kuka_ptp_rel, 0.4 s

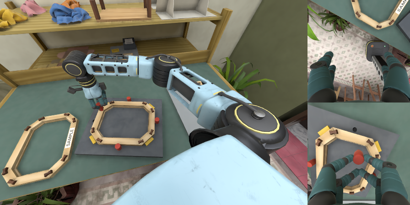R joints 83 16 -80 73 81 -96 80, 533 -51 995, -1 -1 -100, 91 -40 0, 18, tips 19 -17 130, 19 17 130, -19 6 127, -19 -4 127. L joints 101 95 -80 126 -78 108 -58, 333 382 1103, 0 0 -100, 0 -100 0, 112, tips 19 66 131, 19 -66 131, -19 -66 131, -19 66 131. Torso joints 734. Base. Head -39 52. Camera 113 -45 1427, 48 -39 -79, -62 -78 0

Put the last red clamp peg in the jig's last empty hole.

R: PTP_REL {A1 -2.52, A2 -10.57, A3 -1.45, A4 -13.03, A5 -3.04, A6 4.03, A7 -2.27}
R: GRIP(2.8)
L: PTP_REL {A1 0.04, A2 -0.17, A3 0.05, A4 0.11, A5 0.06, A6 0.07, A7 0.29}
